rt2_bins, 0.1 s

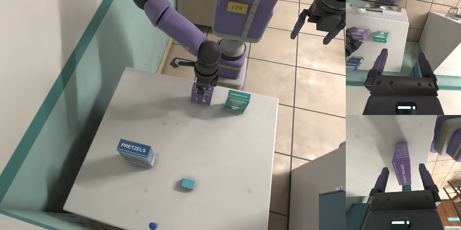R 350 -74 80, 0 0 -100, -100 0 0, 68. L 266 164 292, 0 0 -100, 0 100 0, 68. Camera 756 -44 724, -41 -14 -90, -26 96 -3

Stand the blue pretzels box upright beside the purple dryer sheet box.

0 140 121 139 127 121 126 1 128 128 128 128 128 128 0
